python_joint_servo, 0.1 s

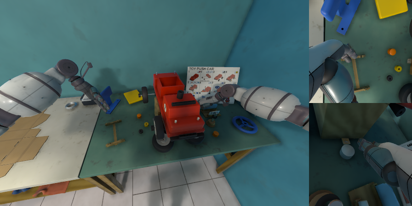R joints 79 70 -65 90 92 -54 -33, 704 -474 821, -9 -12 -99, 70 70 -15, 36, tips 73 128 92, 38 177 120, 6 190 125. L joints 88 48 -53 89 96 -99 73, 700 210 999, -61 -62 -50, -51 -17 84, 119, tips 21 28 143, 30 -144 144, 5 -144 145. Torso joints 449. Base. Head -9 41. Camera 214 -12 1413, 74 -11 -66, -15 -99 0
right.servo_j([1.383, 1.214, -1.138, 1.565, 1.610, -0.948, -0.576])
right.gripper.move(0.036)
right.move_thumb(0.073, 0.128, 0.092)
right.move_index(0.038, 0.177, 0.120)
right.move_middle(0.006, 0.190, 0.125)
left.servo_j([1.539, 0.836, -0.933, 1.550, 1.681, -1.727, 1.282])
left.gripper.move(0.119)
left.move_thumb(0.021, 0.028, 0.143)
left.move_index(0.030, -0.144, 0.144)
left.move_middle(0.005, -0.144, 0.145)
torso.move(0.449)
base.move(0.000, 0.000, 0.000)
head.move(-0.149, 0.722)

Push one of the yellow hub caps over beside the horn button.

right.servo_j([1.390, 1.246, -1.170, 1.589, 1.621, -0.951, -0.574])
right.gripper.move(0.032)
right.move_thumb(0.072, 0.129, 0.092)
right.move_middle(0.008, 0.183, 0.132)
left.servo_j([1.540, 0.834, -0.934, 1.547, 1.680, -1.727, 1.281])
left.move_index(0.030, -0.144, 0.145)
left.move_middle(0.005, -0.145, 0.145)
head.move(-0.152, 0.720)
